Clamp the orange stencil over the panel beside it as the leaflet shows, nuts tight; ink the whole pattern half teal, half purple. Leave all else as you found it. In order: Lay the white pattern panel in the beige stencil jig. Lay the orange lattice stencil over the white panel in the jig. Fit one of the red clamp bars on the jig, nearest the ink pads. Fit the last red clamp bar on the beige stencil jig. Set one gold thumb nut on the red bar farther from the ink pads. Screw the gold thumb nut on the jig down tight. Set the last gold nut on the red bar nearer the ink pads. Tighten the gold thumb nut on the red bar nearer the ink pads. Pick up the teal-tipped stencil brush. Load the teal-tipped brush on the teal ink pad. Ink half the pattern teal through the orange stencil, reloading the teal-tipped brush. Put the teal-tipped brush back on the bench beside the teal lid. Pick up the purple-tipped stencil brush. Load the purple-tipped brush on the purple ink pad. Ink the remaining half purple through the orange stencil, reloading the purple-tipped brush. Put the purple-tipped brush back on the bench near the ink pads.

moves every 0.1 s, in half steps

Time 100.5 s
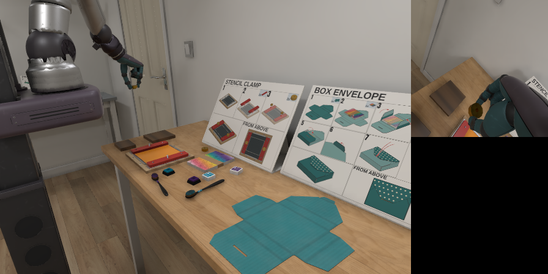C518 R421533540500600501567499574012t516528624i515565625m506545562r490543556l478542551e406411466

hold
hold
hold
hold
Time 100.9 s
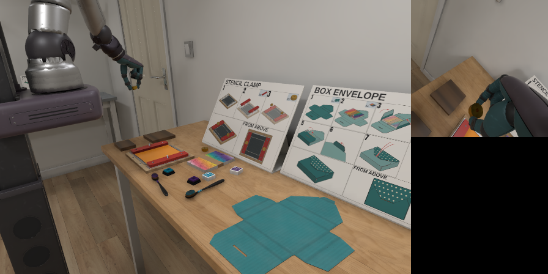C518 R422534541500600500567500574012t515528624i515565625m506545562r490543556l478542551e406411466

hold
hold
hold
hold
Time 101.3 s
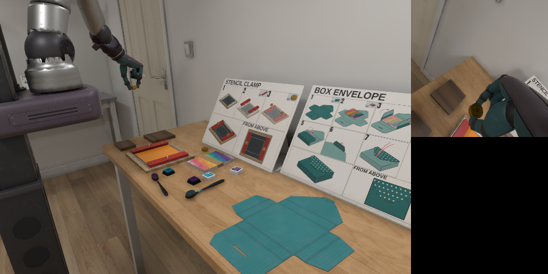C518 R422534541500600500567500574012t515528624i515565625m506545562r490543556l478542551e405411465

R503510495
R507524489
R512550478
R518574471
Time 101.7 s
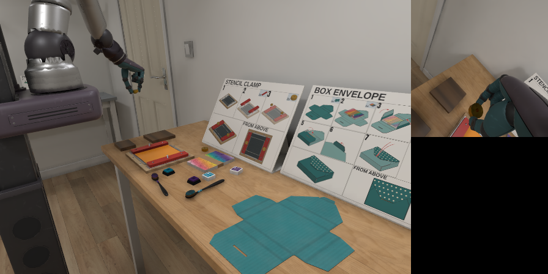C518 R423539539500600500567500574012t515529624i515565625m506545562r490543556l478542551e406412468

R524598463
R527612459
R527618457
R525618457
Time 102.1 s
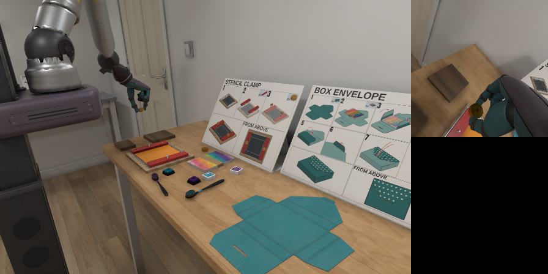C518 R428559532500600499567500574012t515529624i515565625m506545562r490543556l478542551e414421483

R525616459
R522614460502498500500
R519606464502494500500
R516592471502488500500e579600545
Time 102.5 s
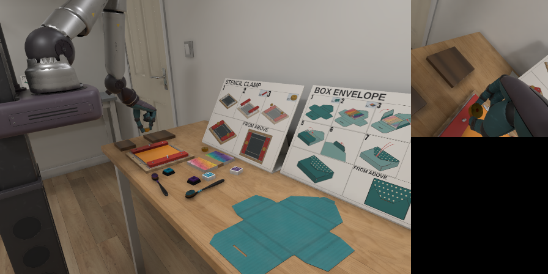C518 R432579526500600500565500576012t515529624i515565625m506545562r490543556l478542551e430439498

R509566480500476500500e567576521
R505544487500464500500e557550502
R501524494500456500500
R501512496500448500500
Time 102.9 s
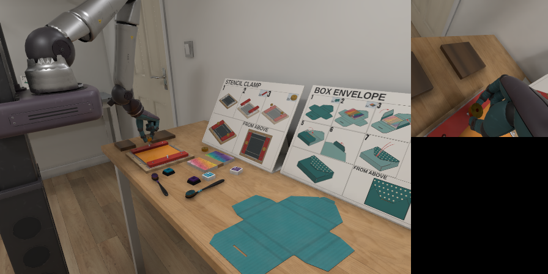C518 R433587524500600500548500588012t515529624i515565625m506545562r490543556l478542551e441449500

R500504498500430500500
R499500498502408500500
R499498498502400500500
R501498496502402500500
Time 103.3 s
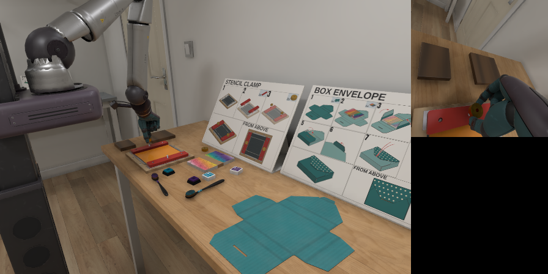C518 R432587524500600500497500600012t515528624i515565625m506545562r490543556l478542551e452450491

R500498494500408500500e600524389
R501498494500426500500e602538381
R503498495500444500500e600554375
R501500496500456500500
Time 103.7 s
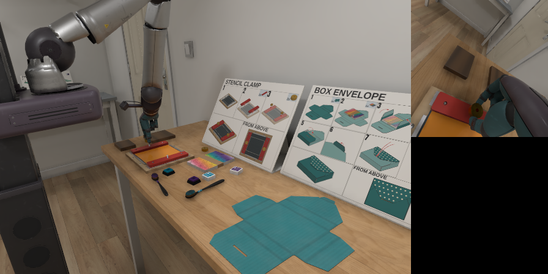C518 R432588524499600499455500589012t515528624i515565625m506545562r490543556l478542551e468455473

R500502498500462498500e614652310
R508498502503464497500
R510492502502466499500
R504492501502456500500
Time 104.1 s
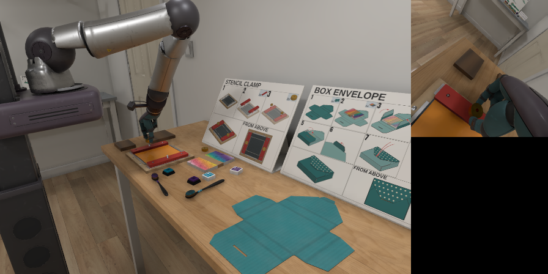C518 R433588524501600500437501578012t515528624i515565625m506545562r490543556l478542551e484480444

R498496500500434502500
R496498499500412502500
R496498499500394502500e498588532
R496498499502384500500
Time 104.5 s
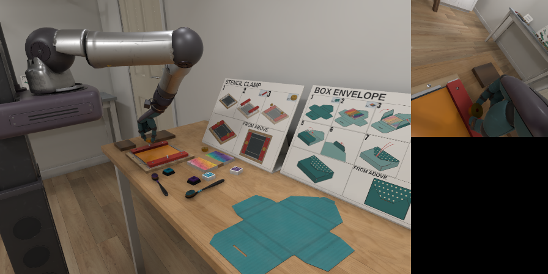C518 R433587524500600500407500536012t515528624i515565625m506545562r490543556l478542551e485499440

R496498499500386500500e490536588
R496496499500394500500
R499498498498418500500
R499500498500442500500
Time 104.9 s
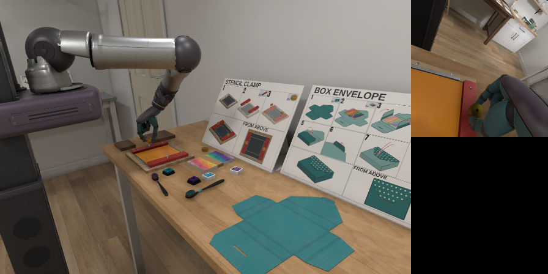C518 R433587524500600500403500478012t515528624i515565625m506545562r490543556l478542551e483504454

R499500498500468500500
R499498498
hold
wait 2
R500502498
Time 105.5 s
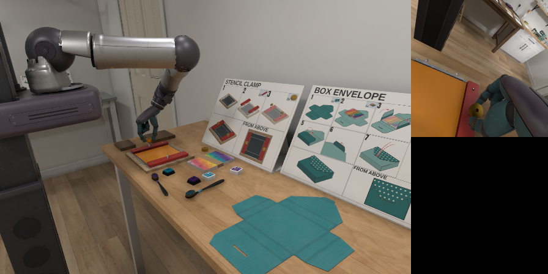C518 R433587524499600500405500468012t515528624i515565625m506545562r490543556l478542551e483503458

R500504500e497512503
R500508500
R500510500
R500510498
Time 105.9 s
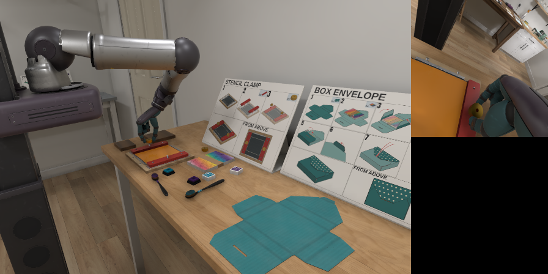C518 R433589525499600500405500468012t515528624i515565625m506545562r490543556l478542551e482505458

R499510498
R499512498
R499498498
hold
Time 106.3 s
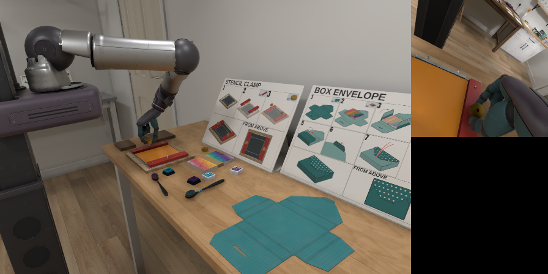C518 R433590525499600500405500468012t515528624i515565625m506545562r490543556l478542551e482505459

hold
hold
hold
hold
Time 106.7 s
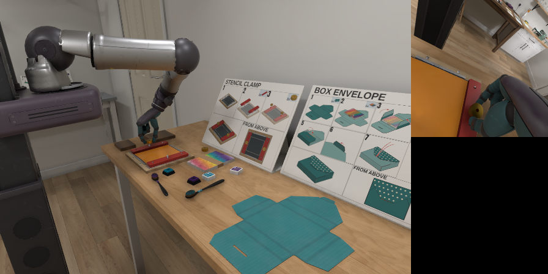C518 R433589525499600500405500468012t515528624i515565625m506545562r490543556l478542551e482505459

hold
hold
R500500500
R500502500
hold
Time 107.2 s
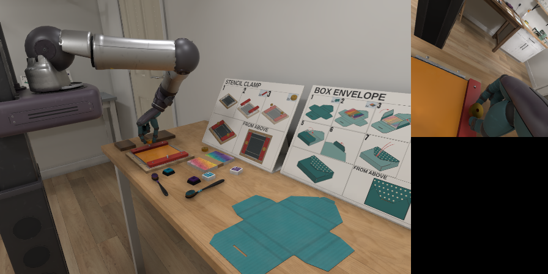C518 R433590525499600500405500468012t515528624i515565625m506545562r490543556l478542551e482505459

R499504498
hold
R499502498
R500498498
R500496498
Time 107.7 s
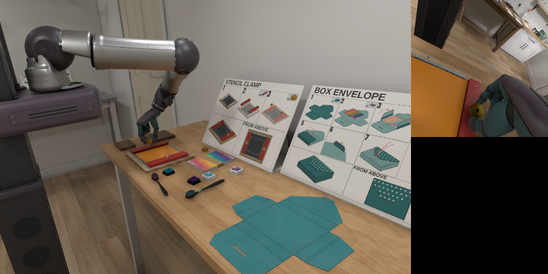C518 R433590525499600500405500468012t515528624i515565625m506545562r490543556l478542551e482505459

R500498498
R499496498
R497496495
R497498495
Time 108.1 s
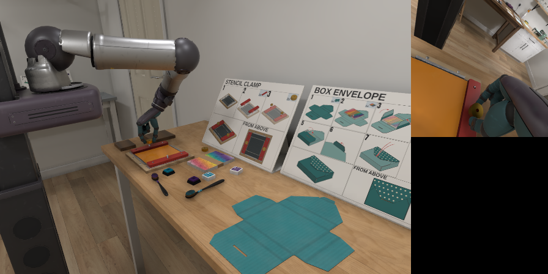C518 R433589525499600500405500468012t515528624i515565625m506545562r490543556l478542551e482505459

R497500497
R499502498
R499502498
R499502498
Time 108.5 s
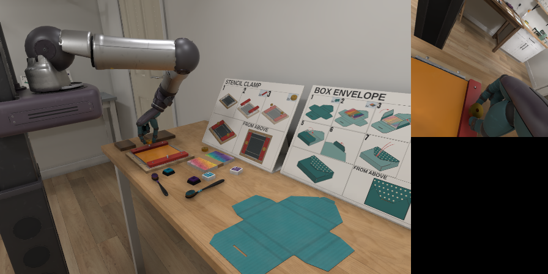C518 R433590524499600500405500468012t515528624i515565625m506545562r490543556l478542551e482505459

R499502498
R500502498
R500502498
R500502498
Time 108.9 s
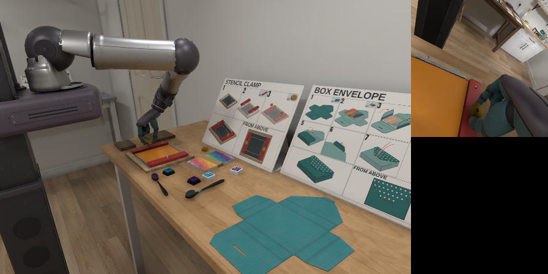C518 R433590524499600500405500468012t515528624i515565625m506545562r490543556l478542551e482505459

R500504498
hold
R500502500
R498502500
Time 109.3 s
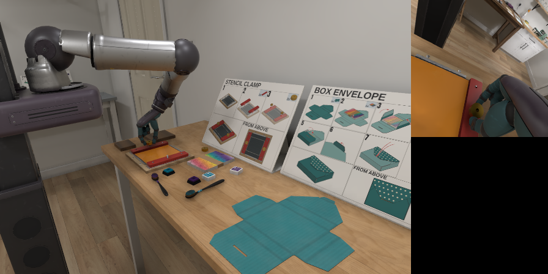C518 R433591525499600500405500468012t515529624i515566625m506545562r490543556l478542551e482506459

R499502498
R500502498
R500502498
R500502498
R499504498
hold
R499504498
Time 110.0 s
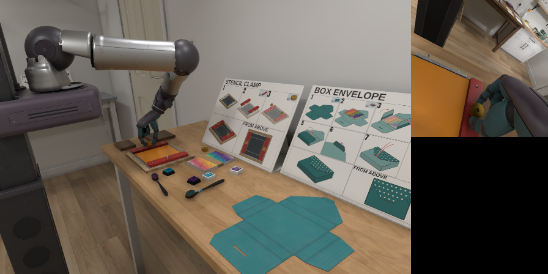C518 R433592525500600500405500468011t515529624i515565625m506545562r490543556l478542551e482506459

hold
hold
R499502498
hold
R499498498
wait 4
R499500498500524500500
R499500498500550500500t503523492i504477491m500500501r500500501
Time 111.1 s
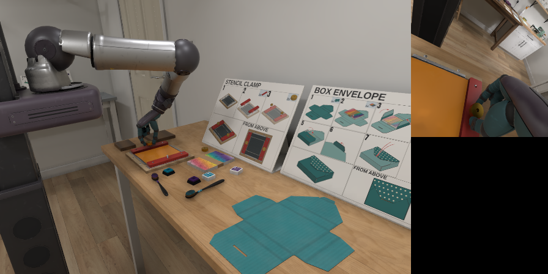C518 R433592525500600500403500475011t515529624i515565625m506545562r490543556l478542551e482506458

R500500498500586500500t504535484i506465483l500500501e515500417
R500500498500610500500t506539482i507462481
R499500498500622500500t506540480i506461479
R499500498502622500500t507539481r500501499l501500499e509446424
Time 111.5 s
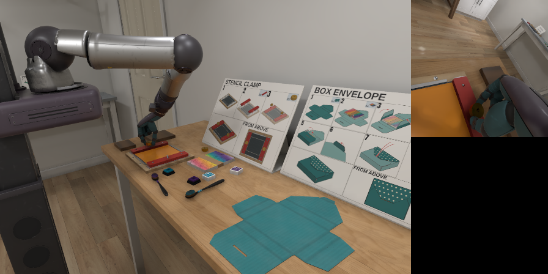C518 R433592524501600500408501538010t514530624i516565625m506545563r490543557l478542552e485503444

R499500498501602502500t507537482i507463481m500500499
R498500500501572502500t507535484i506465483
R498500500502550500500t506532486i505468485
R496500499500538500500t505530488i505470487e493412554
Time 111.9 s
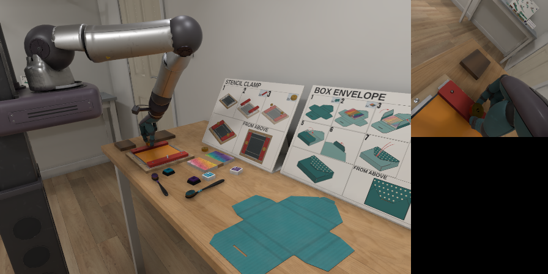C518 R433592524500600500433500574010t515529624i516565625m506545562r490543556l478542551e485491440

R494502499500534500500t505528489i505473489e477376599
R491504496500532502500t505527490
R494500499500534502500t506526490i504474490
R498498500500536500500i504475490e394370682
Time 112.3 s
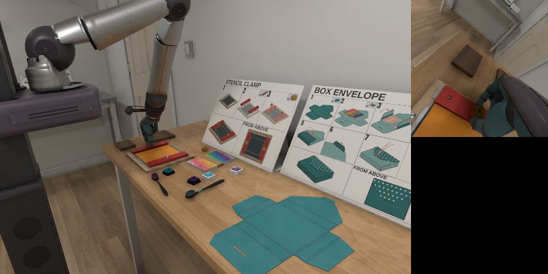C518 R432592524498600500450499586011t512529624i515564625m507545562r490543556l478542551e479468461

R498498501500548498500
R500498502500562498500t508528490i505474490
R500498502500574498500t508530489i505473489
R500498502500584498500t508531488
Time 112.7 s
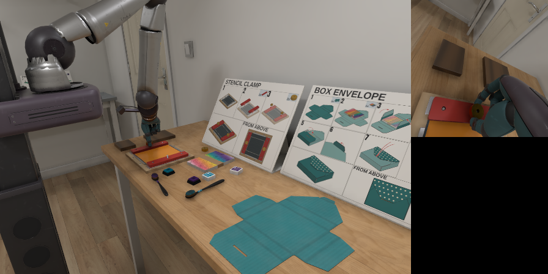C518 R433592525498600501485499599011t512528624i519563625m506545562r490543556l478542551e462456484

R496500501499598498500t509533487i502471487
R496500499499610498500t510535485i502471486
R496500499497618497500t510534486
R499500498497622497500t508532487i504474489
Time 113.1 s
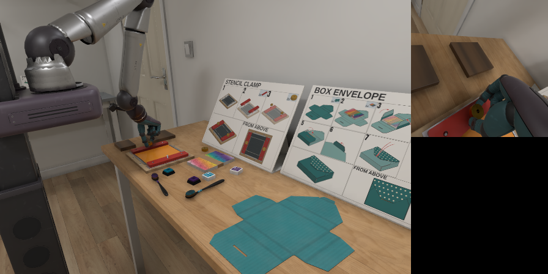C518 R433592525499600501549500587011t516527624i516563624m507545562r490543556l478542551e449456499

R496500499499626498500t507531488i505475490
R496500499499628498500t506530489i503476490e436512548
R496500501500632500500t507532488i503474489
R494500500500634500500t505530489i505477491
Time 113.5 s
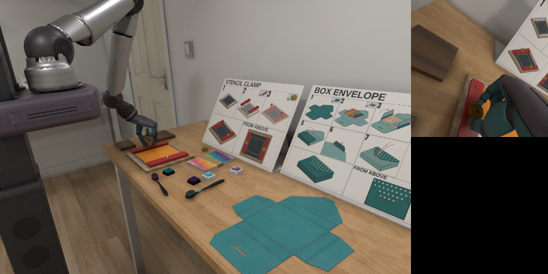C518 R433592524500600501596499528012t517527625i515563624m507545562r490543556l478542551e437458507

R494500500500638502500t504529489i504478491
R494500500500638502500t504528490i504479492
R493500502500638502500t507532488i501475489
R493500502499636504500t507531488
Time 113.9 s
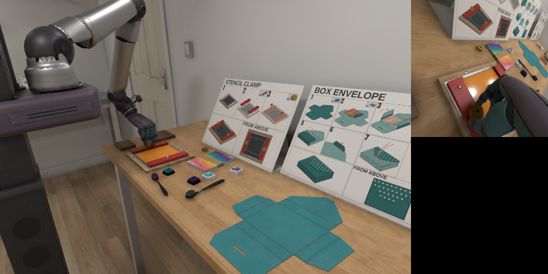C518 R433592524501600501585499448012t516527624i515563625m507545562r490543556l478542551e438462509

R493500502499620504500t507530488i504476490
R495500503499596504500t505529489i504478491
R495500503500560502500t504528490
R497500503501530502500t504529489i504477491
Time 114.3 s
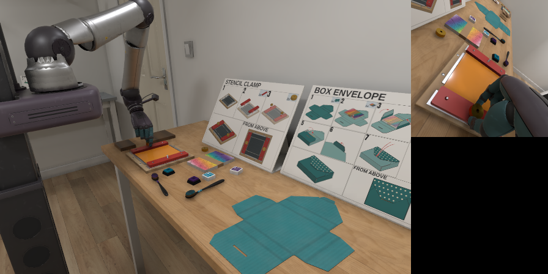C518 R433592524501600499550499413011t517528624i515564625m507545562r490543556l478542551e445468507

Ri504476490
Rt504529489
hold
Rt503526491i504479492
Rt501511497i501491497
Rt500499500i500501500
